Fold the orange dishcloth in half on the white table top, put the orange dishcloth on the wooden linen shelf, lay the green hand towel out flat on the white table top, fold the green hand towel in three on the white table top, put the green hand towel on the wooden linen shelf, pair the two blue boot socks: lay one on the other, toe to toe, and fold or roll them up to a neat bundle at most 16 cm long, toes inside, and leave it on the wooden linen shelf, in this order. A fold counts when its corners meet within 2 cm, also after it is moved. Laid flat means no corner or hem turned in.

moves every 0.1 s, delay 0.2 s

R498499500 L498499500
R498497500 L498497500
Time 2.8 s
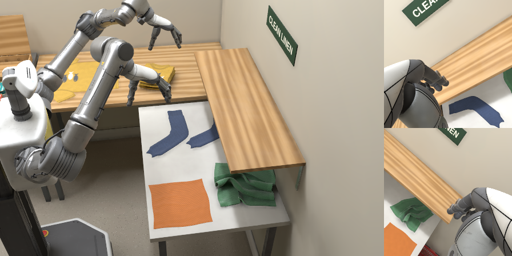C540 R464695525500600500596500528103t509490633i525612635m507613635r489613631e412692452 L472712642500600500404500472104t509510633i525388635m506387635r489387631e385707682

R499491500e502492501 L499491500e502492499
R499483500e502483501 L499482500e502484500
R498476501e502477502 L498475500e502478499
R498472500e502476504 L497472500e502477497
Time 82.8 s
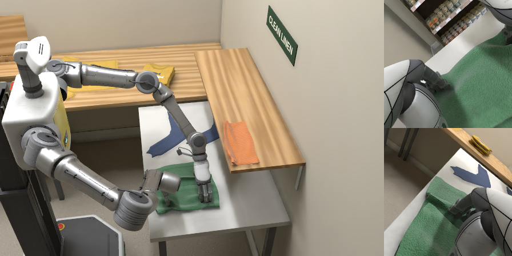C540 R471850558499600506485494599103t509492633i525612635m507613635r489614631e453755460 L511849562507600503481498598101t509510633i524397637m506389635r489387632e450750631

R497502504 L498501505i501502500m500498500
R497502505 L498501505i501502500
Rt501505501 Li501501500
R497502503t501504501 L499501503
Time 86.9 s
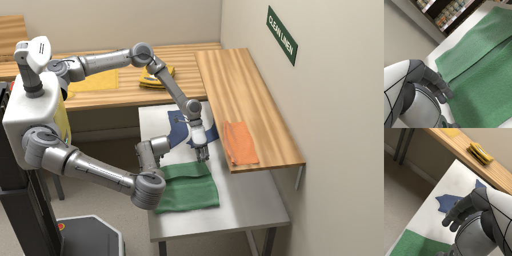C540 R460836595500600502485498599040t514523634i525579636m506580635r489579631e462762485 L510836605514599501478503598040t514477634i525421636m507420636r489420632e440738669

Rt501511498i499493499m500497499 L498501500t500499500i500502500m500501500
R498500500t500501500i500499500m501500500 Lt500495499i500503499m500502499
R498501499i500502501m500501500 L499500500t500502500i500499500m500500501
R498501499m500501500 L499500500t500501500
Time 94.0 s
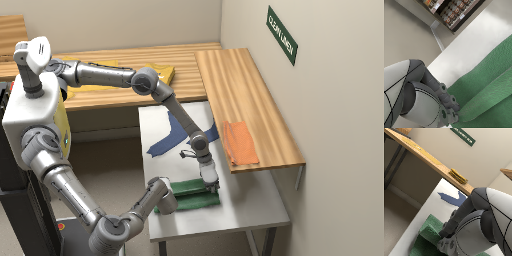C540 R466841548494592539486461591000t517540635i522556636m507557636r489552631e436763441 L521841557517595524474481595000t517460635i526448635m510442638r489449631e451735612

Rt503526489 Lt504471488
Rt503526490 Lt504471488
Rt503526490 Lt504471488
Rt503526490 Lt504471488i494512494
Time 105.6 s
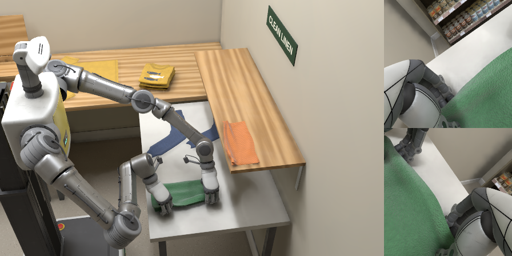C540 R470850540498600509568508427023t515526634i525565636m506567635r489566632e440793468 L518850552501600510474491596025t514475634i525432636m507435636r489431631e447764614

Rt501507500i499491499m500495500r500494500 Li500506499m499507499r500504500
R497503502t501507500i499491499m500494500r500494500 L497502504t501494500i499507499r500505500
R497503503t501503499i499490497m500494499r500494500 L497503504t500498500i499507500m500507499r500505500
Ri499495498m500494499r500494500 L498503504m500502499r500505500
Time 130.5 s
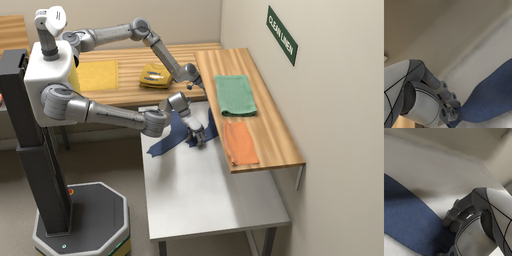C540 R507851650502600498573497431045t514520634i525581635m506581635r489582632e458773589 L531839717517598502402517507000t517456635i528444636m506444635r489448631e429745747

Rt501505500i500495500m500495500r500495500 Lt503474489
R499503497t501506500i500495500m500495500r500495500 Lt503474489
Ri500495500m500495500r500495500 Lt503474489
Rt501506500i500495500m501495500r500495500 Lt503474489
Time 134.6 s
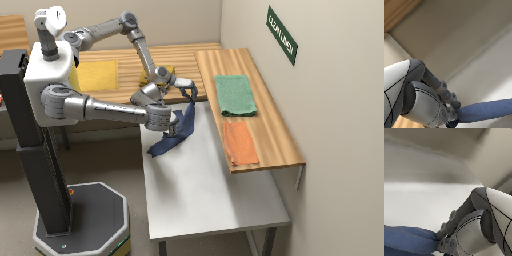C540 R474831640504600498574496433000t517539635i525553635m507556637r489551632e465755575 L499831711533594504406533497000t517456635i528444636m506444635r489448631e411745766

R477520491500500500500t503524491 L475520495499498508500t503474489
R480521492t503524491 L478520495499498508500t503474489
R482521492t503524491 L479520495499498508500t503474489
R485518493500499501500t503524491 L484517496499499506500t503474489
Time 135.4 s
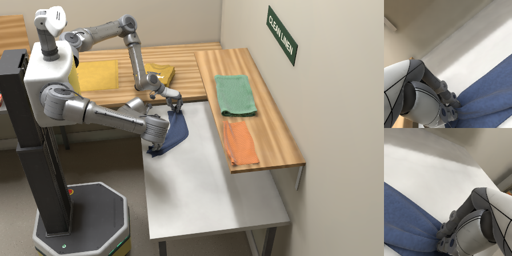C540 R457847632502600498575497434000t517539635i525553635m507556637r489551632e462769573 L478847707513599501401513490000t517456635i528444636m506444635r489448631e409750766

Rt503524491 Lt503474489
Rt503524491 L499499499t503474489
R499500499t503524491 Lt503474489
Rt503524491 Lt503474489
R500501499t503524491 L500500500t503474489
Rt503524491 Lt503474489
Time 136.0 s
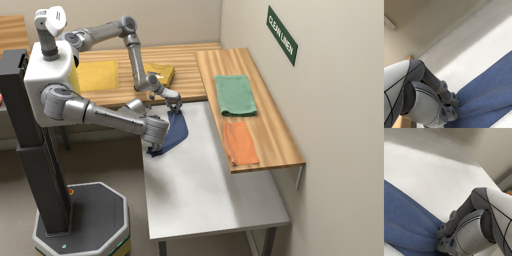C540 R456848632502600498575497434000t517539635i525553635m507556637r489551632e461769572 L477848707512599501401512489000t517456635i528444636m506444635r489448631e409750766

Rt503524491 Lt503474489
Rt503524491 Lt503474489
Rt503524491 Lt503474489
Rt503524491 Lt503474489
Rt503524491 Lt503474489
Rt503524491 Lt503474489
Rt503524491 Lt503474489
Rt503524491 Lt503474489
Rt503524491 Lt503474489
Rt503524491 Lt503474489
Rt503524491 Lt503474489
Rt503524491 Lt503474489
Rt502522492i497492496m499493496r500502500 Lt502478490i494513494m500505497r500498500
R499498499t500507496i499505500m500505498r500513501 L499498499t500494496i497501498m501494499r500490501
Rt498489499i500520501m500517499r500523501 Lt497515500i497483500m500486500r500479501
R499498499t497480499i501524500m500522500r500525501 L499497499t496524500i499479500m500481500r500474501
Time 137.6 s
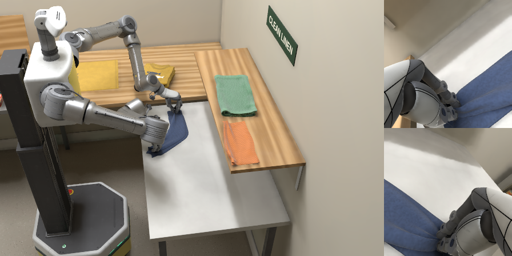C540 R456848632502600498575497434000t517539635i525553635m507556637r489551632e461770572 L478848707512599501401512489000t517456635i528444636m506444635r489448631e409751766

R499498499t496478500i500523499m500517499r500515499 Lt496527500i499477499m500482500r500483499
Rt498488500i500512499m500511499r500510499e501496502 L499497499t498514500i499488499m500487500r500490499
R500498499i499504500r500505499 Lr500496499
R500497499 L499498499i499500500
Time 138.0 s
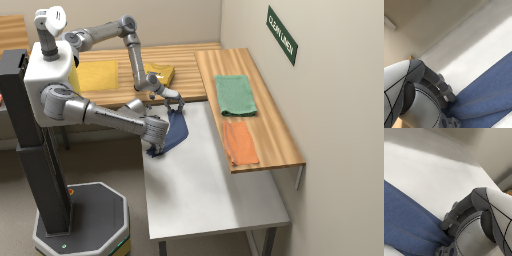C540 R456848632502600498575497434036t514524634i525577636m506576636r489576633e461769572 L478847707512599501401512489034t514475634i526424636m506426635r489423632e409750767

R499498499 L499498499t500499500
R499498499 L500497499r500499500
R499491499 L500490498e504492498
R499477499500500499500 L499477498e501481502
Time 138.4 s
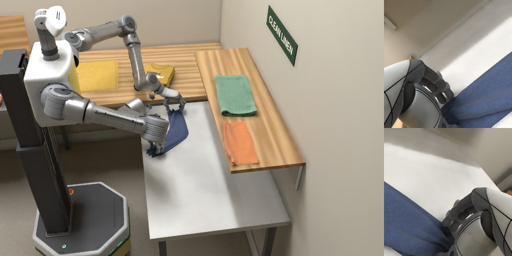C540 R456847632502600498575497434044t514520634i524581636m507581635r489581632e462768573 L477847707512599501401512489045t514480634i525419635m506419635r489419631e409750767

R501469492500494499500 L498469494500498501500e504480499
R505471477500484500500 L498473486500494502500e511485493
R510477465500475500500 L498481477500491503500e520492485
R512482460500471500500 L498487473500490504500e523497481
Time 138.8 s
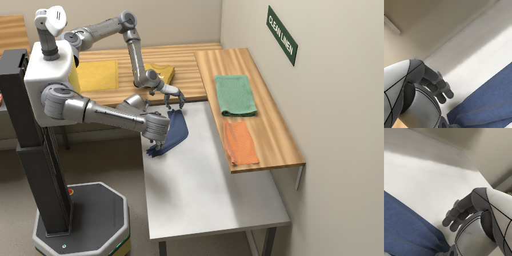C540 R457839631503600498577496437044t514520634i524581636m507581635r489581632e463763571 L477839706512599501401512488044t514479634i525419635m506419635r489419631e409744767

R511485459500471500500 L498490472499489504500e524500479
R511485459500471500500 L498491473499487504500e525500477
R511486460500472500500 L498494469499484504500e528505472
R513487463500475500500 L500497462498478505500e534510461
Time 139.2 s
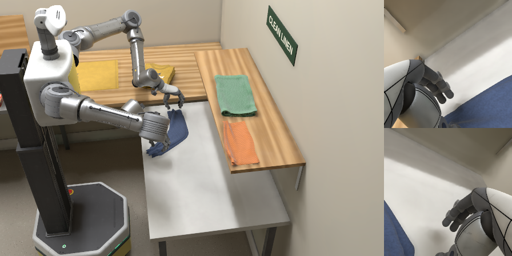C540 R462831616504600499596496472044t514520634i524581636m507581635r489581632e463746548 L477833696507600501404507474044t514479634i525419635m506419635r489419631e418741760

R514490465500478500500 L502503457496474505500e536517452
R515492467501481499500 L503506456496472505500e532520451
R514492470501483499500 L503507457496471505500e528522449
R514492471501484499500 L503507457496471505500e523521451
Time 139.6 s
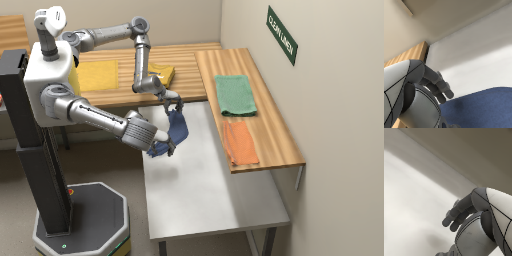C540 R467826600504600500599496510044t514520634i524581636m507581635r489581632e452732522 L477832680500600498416498446044t514479634i525419635m506419635r489419631e431745746

R513493474500485500500 L502506462496474505500e517520456
R510495480500488500500 L501504470497480504500e511515466
R506496488501493500500 L500503481498487502500
R502498496501497500500 L500501493499494500500
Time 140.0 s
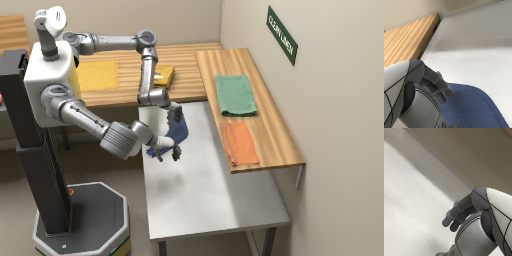C540 R473823587505600501594495534044t514520634i524581636m507581635r489581632e438723506 L478835662494599490446489417044t514479634i525419635m506419635r489419631e441754726

R500498500
hold
hold
hold
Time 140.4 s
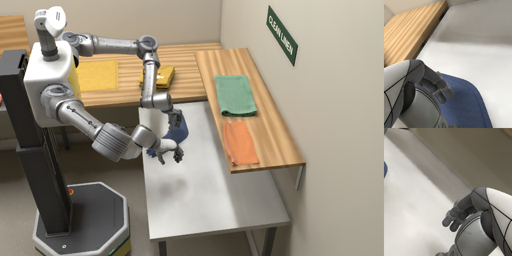C540 R475822584505600503591495541044t514520634i524581636m507581635r489581632e434721502 L479836657494599488457486411044t514479634i525419635m506419635r489419631e442757720

hold
R499499502 L499499502
hold
hold
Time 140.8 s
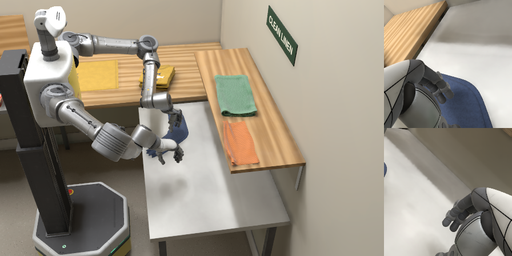C540 R475822584505600503591495540044t514520634i524581636m507581635r489581632e434721502 L479836657494599488456486411044t514479634i525419635m506419635r489419631e442757720

hold
hold
L500507500504497498500
L500516500508495497500
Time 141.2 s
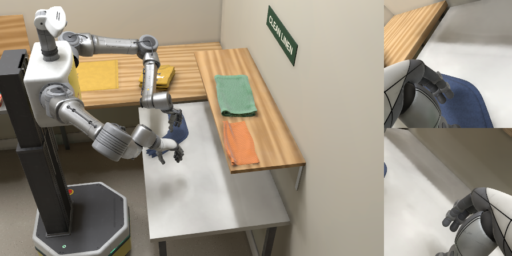C540 R475822584505600503591495540044t514520634i524581636m507581635r489581632e434721502 L479836657494599488456486411044t514479634i525419635m506419635r489419631e442757720

L500524499509494496500
L500528499509494495500
L499526500506496497500e500516480
L499518501
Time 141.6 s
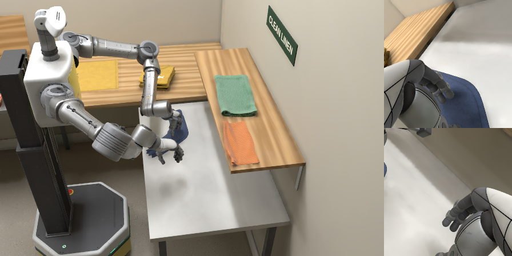C540 R475822584505600503591495540044t514520634i524581636m507581635r489581632e434721502 L479844657499600498463498407044t514479634i525419635m506419635r489419631e443761714

L499509501
hold
hold
hold
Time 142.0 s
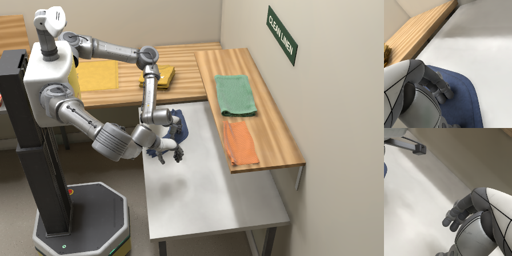C540 R475822584505600503591495540044t514520634i524581636m507581635r489581632e434721503 L480850657501600502465502406044t514479634i525420635m506419635r489419631e443766709

Lt501497500i500503500m500503500r500504500
Lt501495500i500504500m500504500r500505500
L498503501r500505500
Li500504500m500504500r500505500
Lt501496500i500504500m500504500r500505500
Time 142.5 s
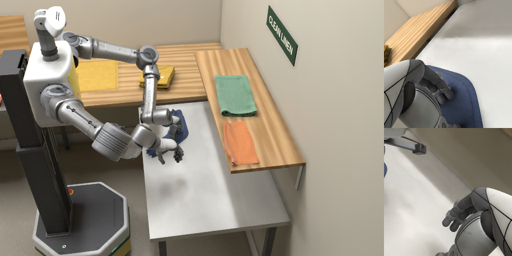C540 R475822584505600503591495540044t514520634i524581636m507581635r489581632e434722503 L480850657501600501465502406041t514479634i525421635m506421635r489422631e443766709

Lt501496500i500504500r500505500
Lt501496500i500504500m500504500r500505500
Lt501495500i500504500m500504500r500505500
Li500504500r500505500
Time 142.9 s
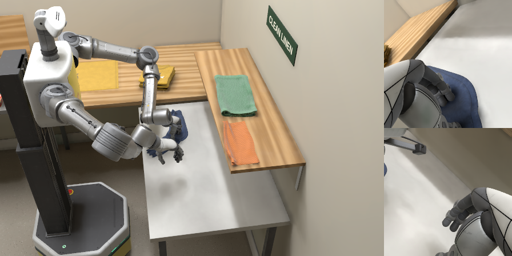C540 R475822584505600503591495540044t514520634i524581636m507581635r489581632e434722503 L480850657501600501465502406034t514476634i525425635m506425635r489428631e443766709

Lt501495500i500504500m500504500r500505500
Lt501495500i500504500m500504500r500505500
Lt501495500i500504500r500505500
Lt501495500i500504500m500504500r500505500
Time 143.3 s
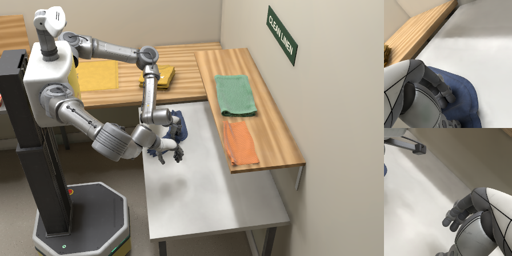C540 R475822584505600503591495540044t514520634i524581636m507581635r489581632e434721503 L480850657501600501465502406027t515473634i525429635m506429635r489434631e443766709

Lt501495500i500504500m500504500r500505500
Lt501495500i500504500r500506500
Lt501494500i500504500m500504500r500506500
L498503502t501494500i500504500m500504500r500506500
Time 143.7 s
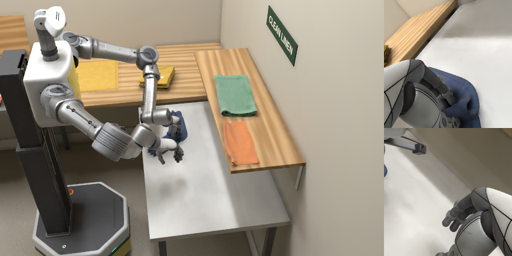C540 R475822584505600503591495540044t514520634i524581636m507581635r489581632e434721503 L480850657501600501465502406018t515469634i525434635m506434635r489440632e443766709

Lt501494500i500504500m500504501r500506499
L498503501t501494499i500504500m500504500
Lt500498499i500505500m500504500
Li500505500m500505500r500501500
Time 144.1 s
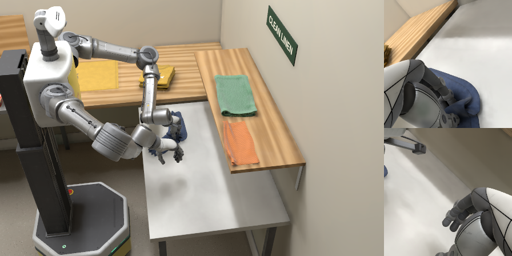C540 R475822584505600503591495540044t514520634i524581636m507581635r489581632e434721503 L480850657501600501465502406009t516464635i525439635m506438635r489446632e443766709

L498502501t500499500i500505500m500505500
L498496502499501501500i500506500m500505500
L498489502497502501500i500506499m500506500
L499481503496504502500t501495499i500503499m500502499
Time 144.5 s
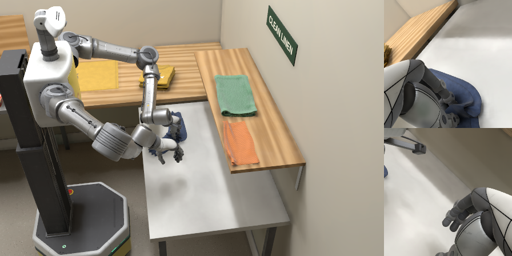C540 R475822584505600503591495540044t514520634i524581636m507581635r489581632e434721503 L480850658501600502465502406006t516464635i525443636m506442636r489448632e443766709

L499475504496505502500t502486497i498506498m500503498
L499472505495504502500t503478493i497510496m500505496
L499474504495504502500t503474491i497512495m499507496e500481516
R499499501 L500479503496504502500t503475491
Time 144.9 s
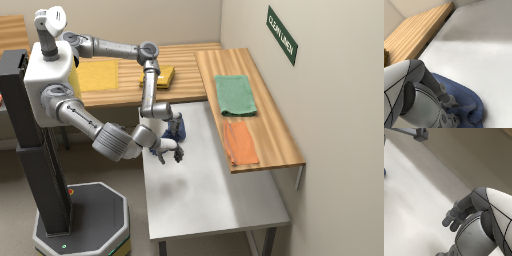C540 R475822584505600503591495540044t514520634i524581636m507581635r489581632e434721502 L479843658499600497460497408003t516465635i525447635m507445636r489448632e443761715

L500484503497503502500t503475492
L499491502t503475491
Lt503475491m500508496
Lt503475491
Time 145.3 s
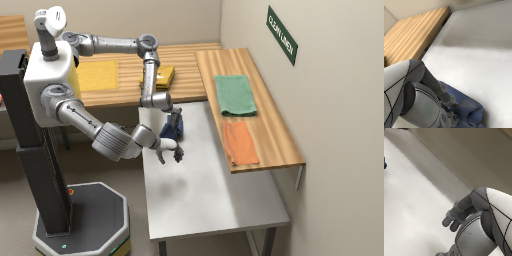C540 R475822584505600503591495540044t514520634i524581636m507581635r489581632e434721502 L479834659495599491456490411002t516463635i526446636m506445636r489448632e442755721

Lt503475491
Lt503475491
Lt503475491
L499492503501502499500t503475491
L498480507502506497500t503475491
L497466511503511495500t503475491
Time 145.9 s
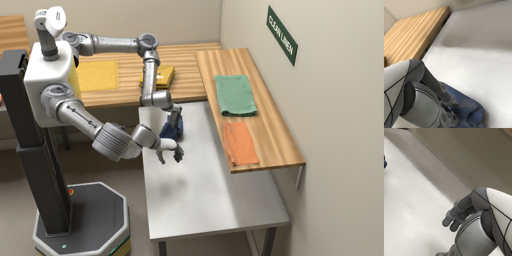C540 R475822584505600503591495540044t514520634i524581636m507581635r489581632e434721502 L479833659495599491455490411002t516463635i526446636m506444636r489448632e442754721

L497455515503514494500t503475491e496465521
L497449517504516494500t503475491
L496447517505517494500t503475491
L497448516504516494500t503475491
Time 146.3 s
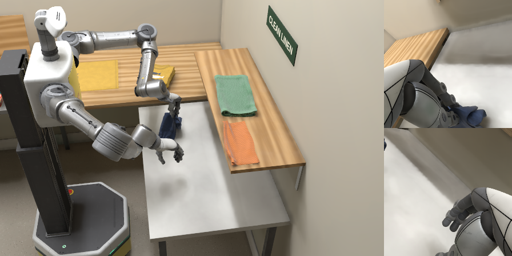C540 R475822585505600503591495540044t514520634i524581636m507581635r489581632e434721502 L479818665502600495440497420001t516463635i526446636m506444636r489448632e441745727

L498448516504514494500t503475491e485462525
L499448516504513495500t503475491e483460523
L501447516503511496500t503476491e481464521
L503447516502508496500t503476491e480467519
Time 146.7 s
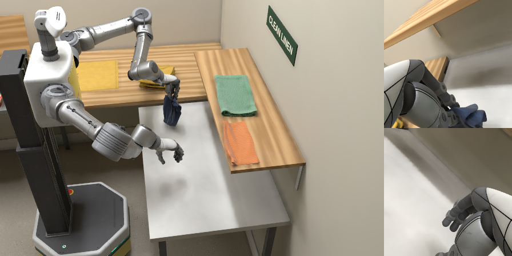C540 R475822585505600503591495540044t514520634i524581636m507581635r489581632e434722502 L478795672510599501424508436001t516463635i526446636m506444636r489448632e436728738

L504448516502506497500t503476491e479469518
L505448516501504497500t503476491e479470514
L506447515501503497500t503476491
L506447515501502498500t503476491
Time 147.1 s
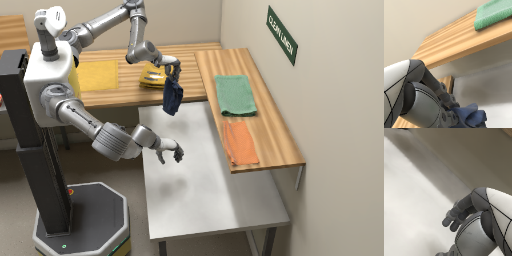C540 R475822585505600503591495540044t514520634i524581636m507581635r489581632e434722502 L480773678516599503417515446001t516462635i526446636m506444636r489448632e427713747

L506448515501502498500t503476491
L509449515501503498500t503476491e480478509
L512450516501503497500t503476491e482480506
L520455515501502496500t503476491e489486503
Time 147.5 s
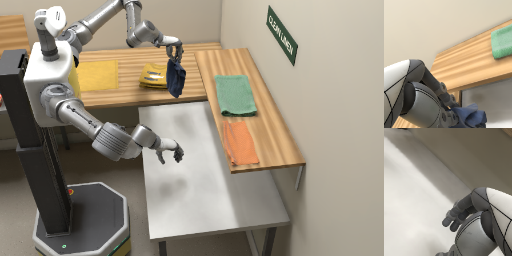C540 R475822585505600503591495540044t514520634i524581636m507581635r489581632e434721502 L484751684519598503416518449001t516462635i526446636m506444636r489448632e418702752

L530465515501501496500t503476491e498494498
L539478513500500496500t503476491e507501494
L544491511500499496500t503476491e514507491
L546500509501499496500t503476491e519511488
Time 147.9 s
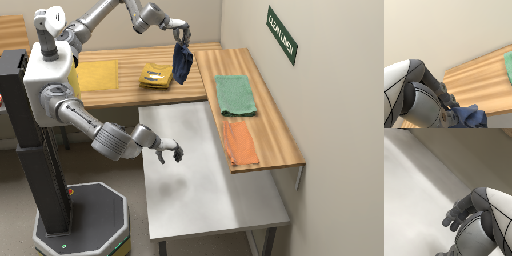C540 R475822585505600503591495540044t514520634i524581636m507581635r489581632e434721502 L495733691523597504415522452001t516462635i526446636m506444636r489448632e412695753

L547505508501499496500t503476491e521513486
L546506507500499495500t503476491e521514485
L545506506500499495500t503476491e521515484
L544507506500500495500t503476491e520515483
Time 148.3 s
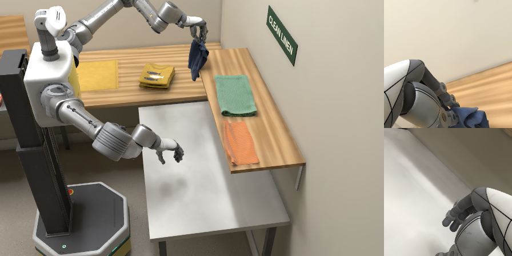C540 R475822585505600503591495540044t514520634i524581636m507581635r489581632e434721503 L515733695527596505417526451001t516462635i526446636m506444636r489448632e419698749

L542507507501500495500t503476491e519515483
L540507507501500495500t503476491e518515483
L538507506501501495500t503476491e518515482
L537507505501501495500t503476491e517517482
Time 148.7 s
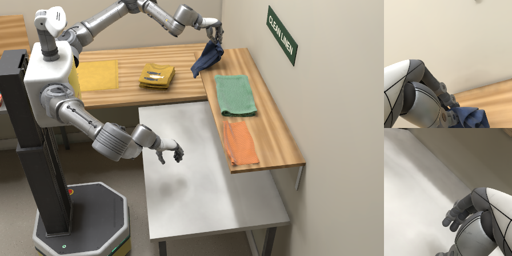C540 R475822585505600503591495540044t514520634i524581636m507581635r489581632e434722502 L534735698532595505419531451001t516462635i526446636m506444636r489448632e427703742

L536507505501501495500t503476491e517516480
L531506505501501495500t503476491
L523505503501501496500t503476491
L514504502500501497500t503476491
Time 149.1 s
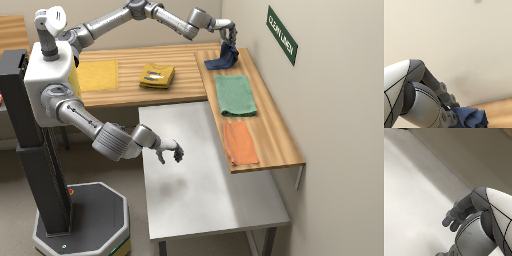C540 R475822585505600503591495540044t514520634i524581636m507581635r489581632e434721502 L551738700537593506420535452001t516462635i526446636m506444636r489448632e434708734

Lt503476491
Lt503476491
Lt503476491
L499500501t503476491
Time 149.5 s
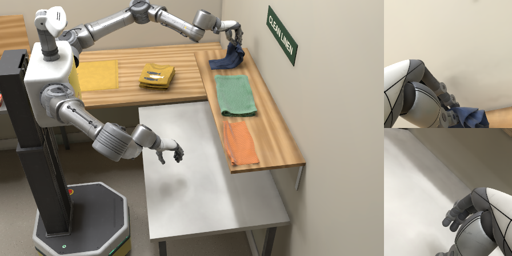C540 R475822585505600503591495540044t514520634i524581636m507581635r489581632e434721502 L557739701540592506420538453001t516462635i526446636m506444636r489448632e437711730

Lt503476491
Lt503476491
Lt503476491
L493499500501503500500t503476491
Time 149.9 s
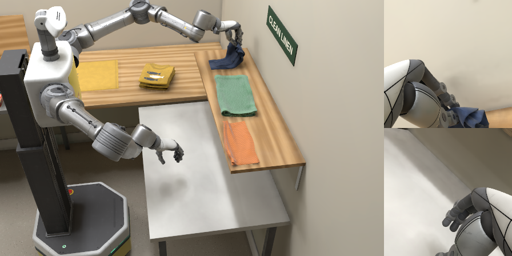C540 R475822585505600503591495540044t514520634i524581636m507581635r489581632e434721502 L557739701540591506420538453001t516462635i526446636m506444636r489448632e437711731

L487500498503506500500t503476491
L480501497505510500500t503476491
L474502497506513500500t503476491
L471503497506515500500t503476491e483497526
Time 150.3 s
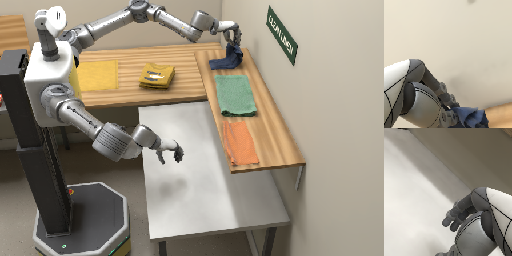C540 R475822584505600503591495540044t514520634i524581636m507581635r489581632e434721502 L554740700540591507418539459001t516462635i526446636m506444636r489448632e435711733

L471506496506515500500t503476491e483498524
L472509496507515499500t503476491e483501523
L473513495507515499500t503476491
L473515495507515499500t503477491
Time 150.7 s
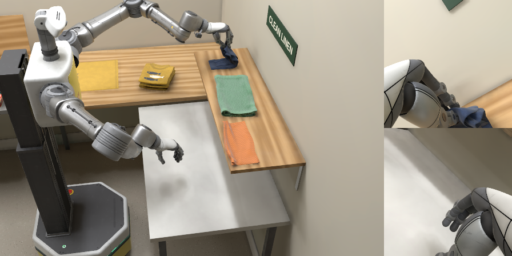C540 R475822585505600503591495540044t514520634i524581636m507581635r489581632e434721502 L542742698543590507412543482000t516462635i526446636m506444636r489448632e428710744

L473517495507515499500t503477491
L475519496507513499500t503477491
L478520497506511498500t503477491
L481521497505509499500t503477492
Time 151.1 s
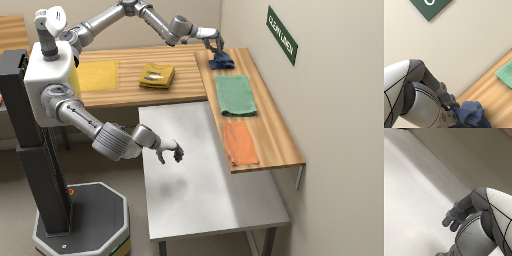C540 R475822585505600503591495540044t514520634i524581636m507581635r489581632e434721502 L531748695546588507411546506000t517461635i526446636m506444636r489448632e420712754

L482520497504508499500t503477492e493509509
L487514498503506499500t503477492
L493506499t503477491
Lt503477491
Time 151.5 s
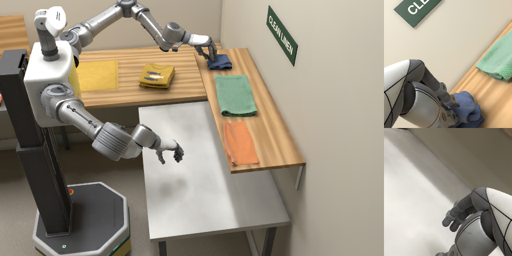C540 R475822585505600503591495540044t514520634i524581636m507581635r489581632e434721502 L524757694550586508414547520000t517461635i526446636m506444636r489448632e416716760

L499499500t503477491
Lt503477491
Lt503477491
Lt502482493i497509496m500505497r500497500
L498498500t500497497i500491501m500492499r500491500
Lt498514499i499479500m500479500r500479501
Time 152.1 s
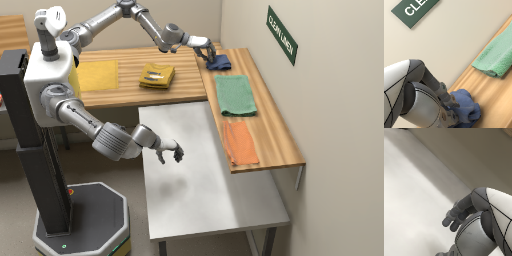C540 R475822585505600503591495540044t514520634i524581636m507581635r489581632e434721502 L523758694550586508414547522000t517461635i526446636m506444636r489448632e415717760

L498498500t497519500i500478500m500482500r500475501
L498498500t497520501i499480499m500482500r500483500
L498497500t498510500i499490499r500489499
Lt500503500i499496499m500495500
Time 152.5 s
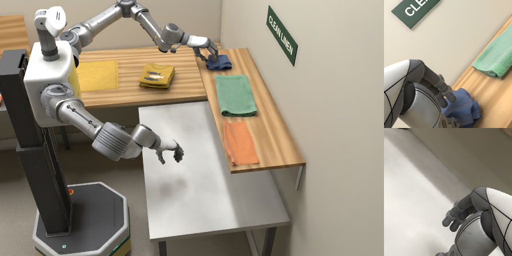C540 R475822585505600503591495540044t514520634i524581636m507581635r489581632e434721502 L523758694550586508414547522032t515474634i526425636m506426636r489426632e415717760

L497498501
L497498501
hold
L494493499500500501500
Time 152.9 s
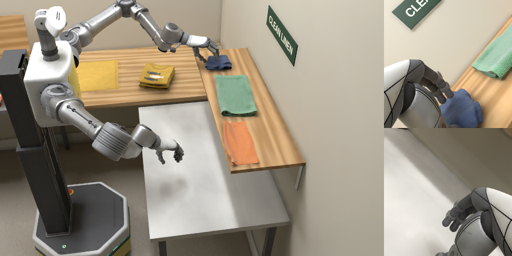C540 R475822585505600503591495540044t514520634i524581636m507581635r489581632e434721502 L523757694550586508414547522045t514480634i525419635m506419635r489419631e415717761

L488486498499500503500
L478477497498499505500
L469471497497496508500
L462470497496493510500e484466500
